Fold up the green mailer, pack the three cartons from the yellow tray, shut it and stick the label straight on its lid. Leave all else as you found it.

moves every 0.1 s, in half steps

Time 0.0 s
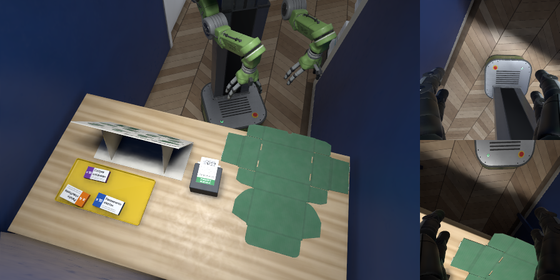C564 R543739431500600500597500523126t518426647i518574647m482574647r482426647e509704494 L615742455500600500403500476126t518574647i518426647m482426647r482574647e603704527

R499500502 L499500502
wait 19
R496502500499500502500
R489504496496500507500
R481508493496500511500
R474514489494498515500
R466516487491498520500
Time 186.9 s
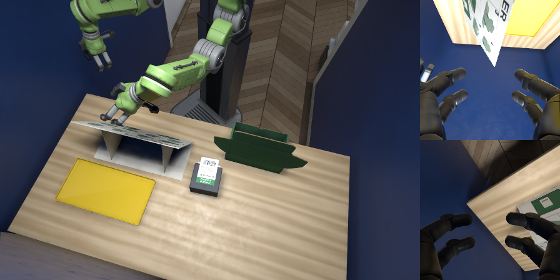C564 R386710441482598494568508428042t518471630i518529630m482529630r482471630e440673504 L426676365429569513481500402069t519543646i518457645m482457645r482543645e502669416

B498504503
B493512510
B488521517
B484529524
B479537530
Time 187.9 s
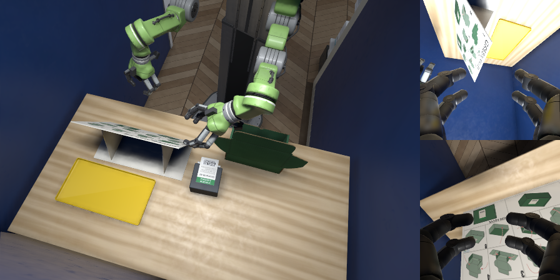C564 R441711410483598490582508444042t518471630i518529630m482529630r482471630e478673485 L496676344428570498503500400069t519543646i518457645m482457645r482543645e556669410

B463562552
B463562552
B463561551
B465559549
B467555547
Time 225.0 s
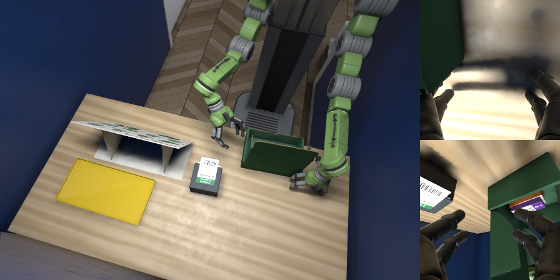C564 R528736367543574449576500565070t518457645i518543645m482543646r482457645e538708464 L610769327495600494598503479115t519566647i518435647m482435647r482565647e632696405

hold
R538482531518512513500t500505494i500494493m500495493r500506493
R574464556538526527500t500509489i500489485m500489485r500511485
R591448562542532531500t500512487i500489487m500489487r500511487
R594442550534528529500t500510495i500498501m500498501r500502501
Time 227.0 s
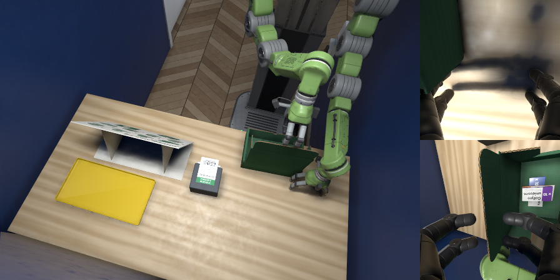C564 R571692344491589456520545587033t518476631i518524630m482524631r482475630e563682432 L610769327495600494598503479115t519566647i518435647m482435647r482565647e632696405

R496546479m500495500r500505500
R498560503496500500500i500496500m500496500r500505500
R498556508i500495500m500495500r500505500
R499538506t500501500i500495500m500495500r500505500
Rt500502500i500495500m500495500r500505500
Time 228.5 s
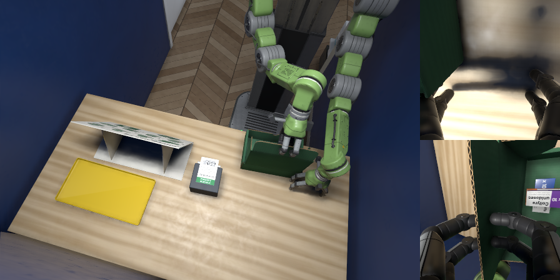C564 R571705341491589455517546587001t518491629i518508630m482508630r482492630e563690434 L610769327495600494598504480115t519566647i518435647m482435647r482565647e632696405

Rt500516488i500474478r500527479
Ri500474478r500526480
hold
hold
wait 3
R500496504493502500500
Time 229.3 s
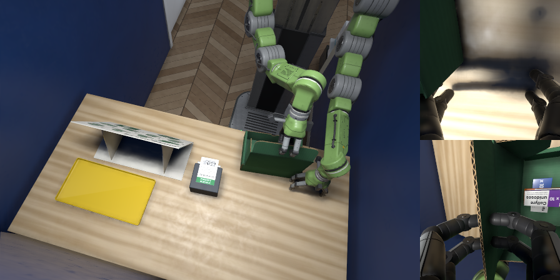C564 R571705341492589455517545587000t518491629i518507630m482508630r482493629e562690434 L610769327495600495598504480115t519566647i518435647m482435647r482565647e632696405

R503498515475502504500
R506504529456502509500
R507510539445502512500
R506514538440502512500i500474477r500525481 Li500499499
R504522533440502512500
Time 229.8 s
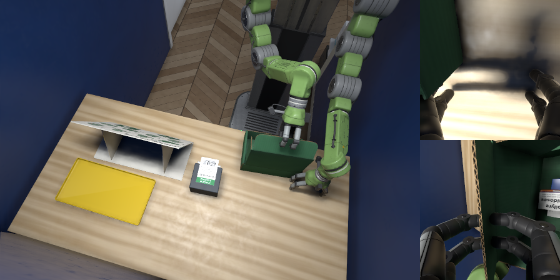C564 R572707347486568428513573567000t518491629i518507630m482508630r482493629e562707453 L610769327495600495598504480114t519566647i518435647m482435647r482565647e632696405

R504528525443502511500
R504534521442502513500
R502540517442502513500
R500544512442502513500
R499546506445500512500 Li500499500
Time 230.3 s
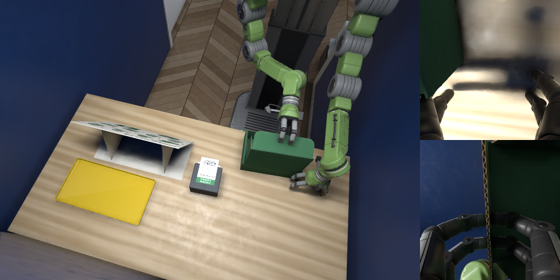C564 R572712351481524405505597523000t518492628i518506630m482507630r482492629e555721478 L610769327495600494598503480115t519566647i518435646m482435647r482565647e632696405

R498546499449500512500
R499542497457500510500t500514490i500474476r500526482
R501534498474500506500
hold
R502518501501500503500
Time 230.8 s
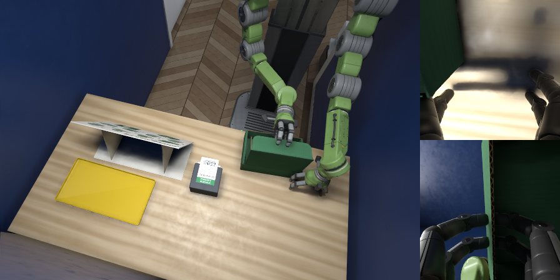C564 R572717350481492402500600492000t518492628i518506630m482506630r482492629e553725482 L610769327495600494598503480116t519566647i518434646m482435647r482565647e632696405

R501514503506500501500
R500502504523502497500 Li500500501
R499490506542502492500
R499480506554500490500
R500470500563500488500
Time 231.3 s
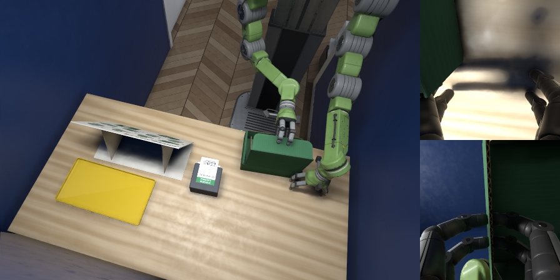C564 R572714351480514403504599514000t518492629i518506630m482506630r482492629e554722481 L610769327495600494598504480116t519566647i518434647m482435647r482565647e632696405

R500462496564500489500t500511492i500479482m500480484r500521487 Li500501500
R502472497544498491500t500504498i500492495m500492496r500508497
Rt500499500i500500501m500500501r500501500
R501496503i500501500m500501500r500499500
R500496504500500500500t500498499i500502499m500502499r500498499
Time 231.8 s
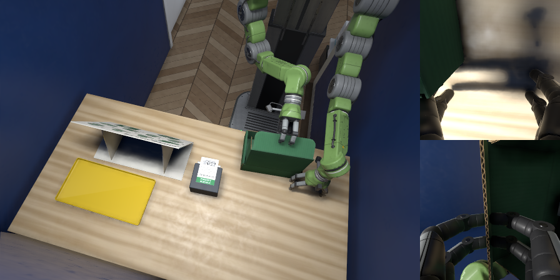C564 R572710350483544412509590543001t518490630i518507631m482507631r482491630e558716470 L610769327495600494598503479115t519566647i518435647m482435647r482565647e632696405

Rt500498499i500502499m500502499r500498499
Rt500494500i500508500m500507500r500494500 Li500500499
Rt500493501i500509500m500509500r500492500
Rm500507500
Rt500499501i500504500r500498500
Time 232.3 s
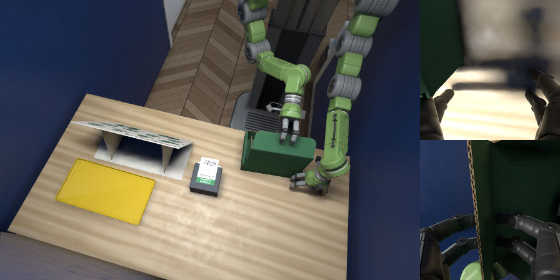C564 R572710350483544412509590543017t518483630i518515630m482516630r482483630e558716470 L610769327495600494598503479115t519566647i518435646m482435647r482565647e632696405

Rr500500501
hold
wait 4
R500496507503500499500t500497500i500503500m500503500r500497500
R505482531510500499500t500491500i500508500m500508500r500492500
R513466554521500496500t500487500i500513500m500513500r500486500
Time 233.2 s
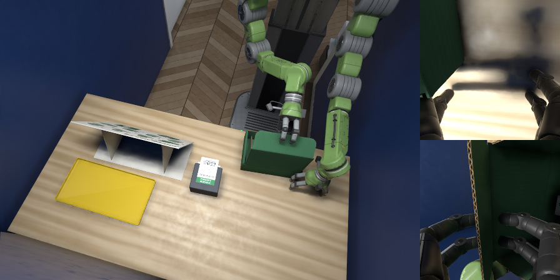C564 R573709352483547413509588546025t518479630i518520630m482520630r482480631e558716470 L610769327495600494598503479115t519566647i518435646m482435647r482565647e632696405

R525452549529500494500t500486504i500516506m500517506r500483506
R536444530537500492500t500487511i500516513m500517513r500483513
R547436506544500491500t500487514i500509512m500510512r500490512
R552434491546500492500i500507508m500507508r500493508
R536454491531500495500 Li500499501
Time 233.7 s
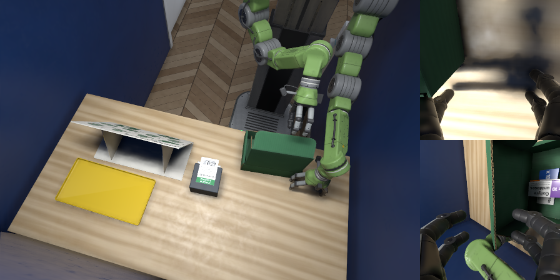C564 R583696359487573433514568571067t518458645i518540644m482541644r482459644e567701453 L610769327495600494598503479115t519566647i518435646m482435647r482565647e632696405

R513478498
R499496506
Li500501500
R497498501504500498500
R494496474526498494500 L502500501500496500500
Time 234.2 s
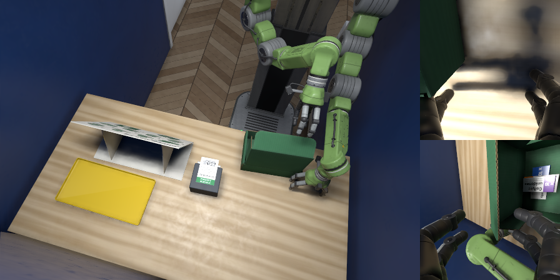C564 R584693358488577438515564576070t518457646i518543645m482543645r482457646e568696450 L610769327495600494598503479115t519566647i518435647m482435647r482565647e632696405

R490492446549496491500 L505502499500492500500
R487490435559496490500 L504502498500492500500
R487494439560496488500
R486504453543498490500
R488520465
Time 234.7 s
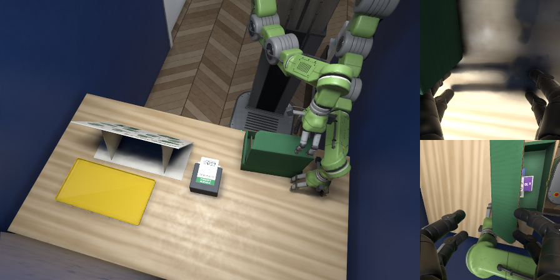C564 R582694344496598478516522596070t518457646i518543645m482543645r482457646e567667425 L611770326495600494599504484115t519566647i518435647m482435647r482565647e633696405

R496538491
R502544520498500499500e498548511 Le499496495
R508544546
R509536561
R510536566
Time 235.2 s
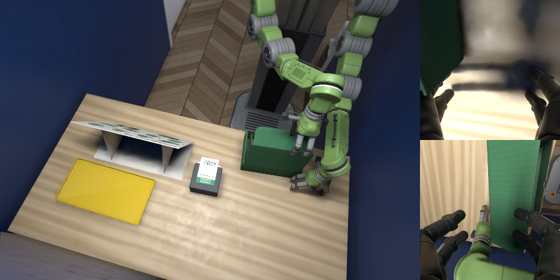C564 R582703350497598479517521596069t518457646i518542645m482543645r482457646e567677430 L611769327495600494599504484115t519566647i518435647m482435647r482565647e633696405

R511544564
R511548562i500501500
R509548561
R510552559500500500500m500502500
R508556553497500501500
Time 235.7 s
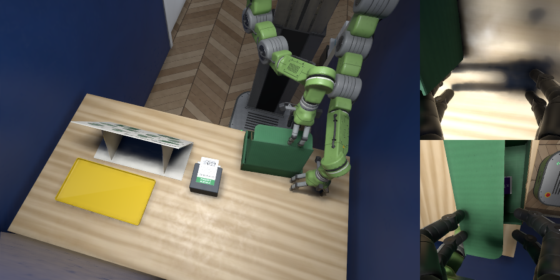C564 R585714365497597478517522596070t518457646i518543645m482543645r482456645e565688444 L611769327495600494599504484115t519566647i518435647m482435647r482565647e633696405

R507566548496498502500m500501500
R505582540498498503500r500501501
R505584528496500502500t501498500
R505580519493500500500
R507568511487498502500t500492501r500491503 Li500497499
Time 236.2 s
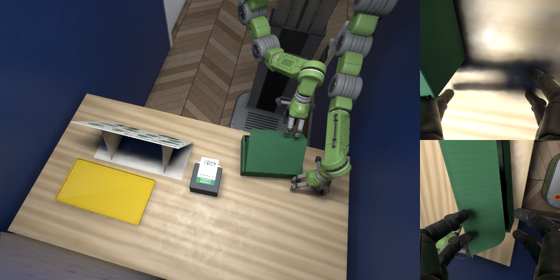C564 R586727375495594467517534593062t519465644i518543645m482543645r482468643e563702460 L611769326495600494599504485112t519566647i518438648m482435647r482565647e632695403

R508556507481496505500t499489502r500486503 Li500495498
R509546501481496505500t499487502r500482504
R506538494484498504500t499486502r500479504 Li500494497
R505526480492498502500t499485502r500476504 Li500492497
R501516462504496500500t499484502r500474503
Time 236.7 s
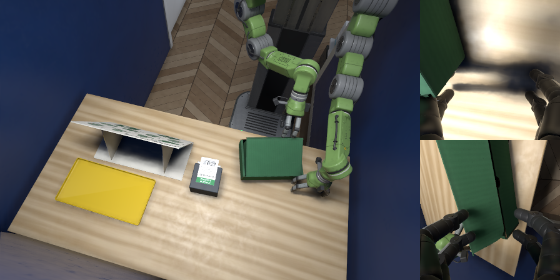C564 R585734376492586450516551585065t519462644i518543645m482543645r482469643e559711471 L612769326495600496599504487110t519566647i518440648m482435647r482565647e632694402

R501514450514496499500t499485501r500472503 Li500489496
R503524446520496498500t499485501r500470503 Li500488495
R502540457515498502500t499491501r500471502 Li500487495
R499522481498498503500t500506500r500489499
R498516503492498502500t500510500r500504500 Li500500501
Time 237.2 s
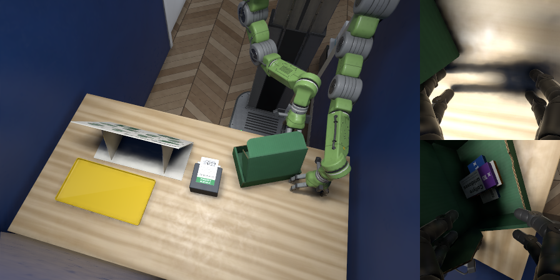C564 R586738367493589456515545588080t518447646i518543645m482543645r482440646e562710462 L611770326495600495599504485121t519566647i518429644m482435647r482565647e632696404

R498506508493500500500r500515500 Li500505502
Rr500516500 Li500506503
Rt500502499
Rr500505499 Li500503501
hold
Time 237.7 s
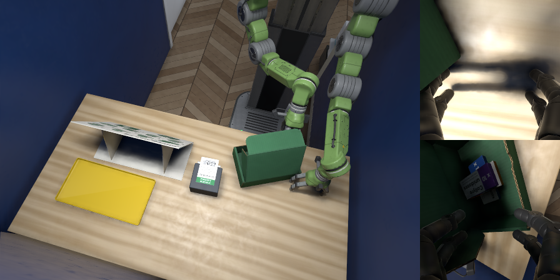C564 R585739367492587452515549586070t518457645i518543645m482543645r482456645e561711464 L611769327495600494599503484116t519566647i518434647m482435647r482565647e632696405

Rr500501500
L499498502
hold
hold
R499500506 L498498499
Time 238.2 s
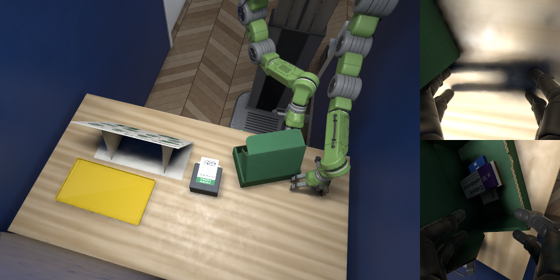C564 R585739367492587452515549586069t518457645i518543645m482543645r482457645e561711464 L611769326495600494599503484115t519566647i518435647m482435647r482565647e632696405

R495500525 L496498495
R492498546500498500500 L492496491
R486496556500494500500 L482496492
R479492560502486501500 L474498497
R469484561502474501500 L476498505
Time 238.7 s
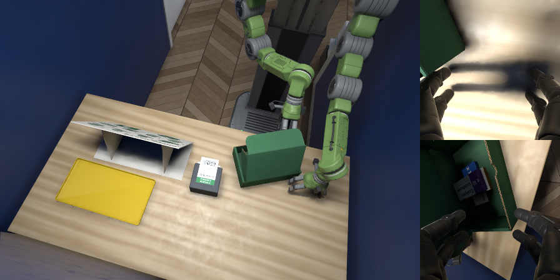C564 R583739378494587452510549587069t518457645i518543645m482543645r482457645e557712474 L608769324496600494599503484115t519566647i518435647m482435647r482565647e630694402

R461476559503462499500e471508555 L483498509
R462464554503460499500e477502544 L492498509
R468452546502466501500e487494527
R480428530502480501500
R492408514
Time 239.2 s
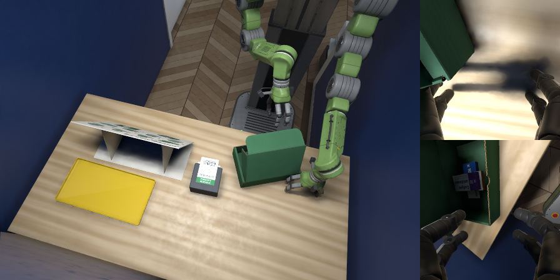C564 R575730390508588453486548587070t518457645i518543645m482543645r482457645e552712484 L605769325496600494599503484115t519566647i518435647m482435647r482565647e630694402

R501400491503498502500
R505402475
R507404460506500501500
R508412458
R504442472504500500500
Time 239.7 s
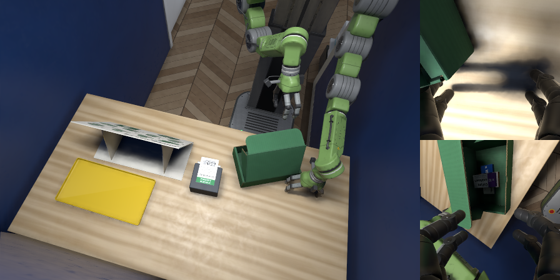C564 R576703383508590456484544588070t518457645i518543645m482543645r482457645e556697468 L605769325496600494599503484115t519566647i518435647m482435647r482565647e630694402

hold
hold
R500498504
hold
hold
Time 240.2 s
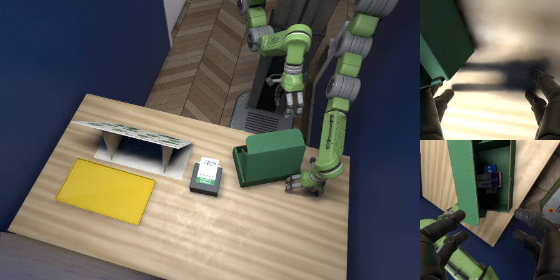C564 R576700382508590457484543589070t518457645i518543645m482543645r482457645e557694465 L605769325495600494599503484115t519566647i518435647m482435647r482565647e630694403

R507500467
R512502435
R513502417
R513502417
R513502422
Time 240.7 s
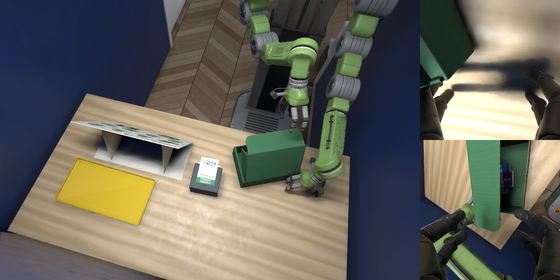C564 R579701367508591458484542589070t518457645i518543645m482543645r482457645e560692452 L605769325496600494599503484115t519566647i518435647m482435647r482565647e630694403

R513504429
R510512439
R507520451
R504530477
R500534500500500500500
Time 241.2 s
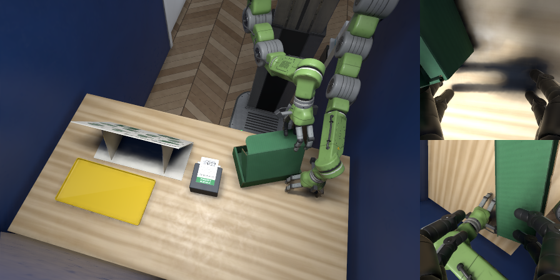C564 R582705352508590458484543589070t518457645i518543645m482543645r482457645e562691442 L605769325495600494599503484115t519566647i518435647m482435647r482565647e630694403

R496534519506500501500
R496532528511500502500
R495532529512500503500
R496532528512500503500
R495532525514500504500m500499500
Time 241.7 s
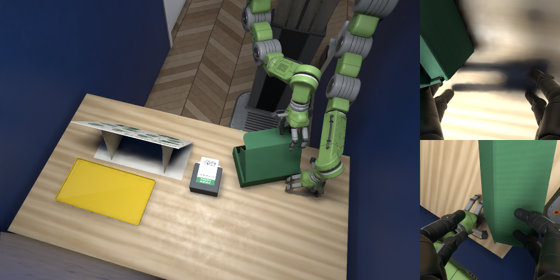C564 R581714358506594466484535592070t518457645i518543645m482543645r482457645e561693445 L605769325495600494599503484115t519566647i518435647m482435647r482565647e630694403

R495534525515500502500
R495536525513500501500
R496538523512500503500
R497536521510500503500
R498538520506500501500
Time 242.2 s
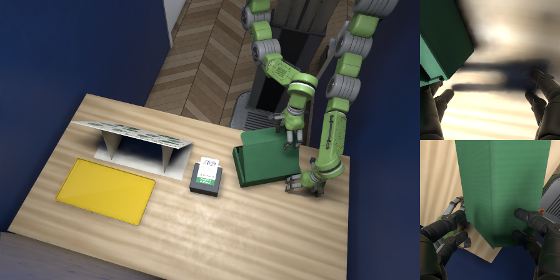C564 R579724364504597477483523596070t518457645i518543645m482543645r482457645e561694447 L605769325495600494599503484115t519566647i518435647m482435647r482565647e630694403

R497538517504500500500
R496540514
R498538511502500501500
R498538508m500501500
R500524504
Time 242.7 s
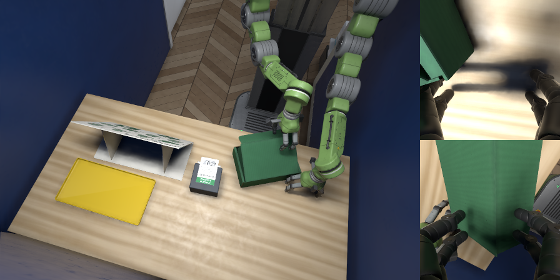C564 R579733367504598480483520596070t518457645i518543645m482543645r482457645e560699450 L605769325495600494599503484115t519566647i518435647m482435647r482565647e630694403

hold
Rm500499500
R499498502
R500498500
R501498494
R501498487i500499500m500498500
